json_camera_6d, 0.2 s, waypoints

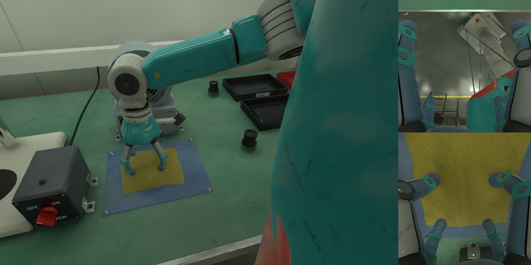R -130 65 527, -1 79 61, -54 51 -67, 77, tips 0 -45 123, 45 0 123, 0 45 123, -45 0 123. L -224 -147 -13, 0 79 62, 50 -53 68, 126, tips 0 73 123, 73 0 123, 0 -73 123, -73 0 123. Camera 408, 0 -79 -62
{"right": {"position": [-0.130, 0.065, 0.527], "rotation": [0.844, 0.336, -0.418, -0.536, 0.511, -0.672], "gripper": 0.077, "thumb": [0.000, -0.045, 0.123], "index": [0.045, 0.000, 0.123], "middle": [0.000, 0.045, 0.123], "ring": [-0.045, 0.000, 0.123]}, "left": {"position": [-0.224, -0.147, -0.013], "rotation": [-0.867, -0.306, 0.393, 0.498, -0.533, 0.684], "gripper": 0.126, "thumb": [0.000, 0.073, 0.123], "index": [0.073, 0.000, 0.123], "middle": [0.000, -0.073, 0.123], "ring": [-0.073, 0.000, 0.123]}}

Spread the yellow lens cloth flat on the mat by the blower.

{"right": {"position": [-0.126, 0.070, 0.528], "rotation": [0.849, 0.331, -0.413, -0.529, 0.514, -0.676], "gripper": 0.084, "thumb": [0.000, -0.049, 0.123], "index": [0.050, 0.000, 0.123], "middle": [0.000, 0.049, 0.123], "ring": [-0.049, 0.000, 0.123]}, "left": {"position": [-0.224, -0.147, -0.013], "rotation": [-0.867, -0.307, 0.392, 0.498, -0.534, 0.684], "gripper": 0.126, "thumb": [0.000, 0.073, 0.123], "index": [0.073, 0.000, 0.123], "middle": [0.000, -0.073, 0.123], "ring": [-0.073, 0.000, 0.123]}}
